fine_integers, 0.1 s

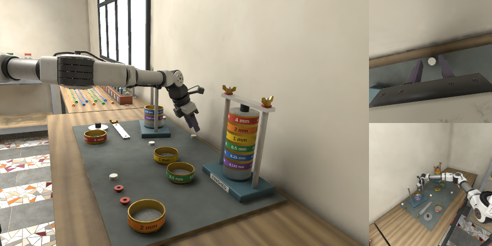R 962 75 923, 45 14 -88, 28 -96 -1, 40. Base. Camera 698 -916 1264, 21 93 -30, 98 -20 5
96183,7494,92285,-29491,-4177,-7364,4012,0,0,0

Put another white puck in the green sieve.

96284,7533,90104,-29496,-4175,-7375,4012,2,1,0
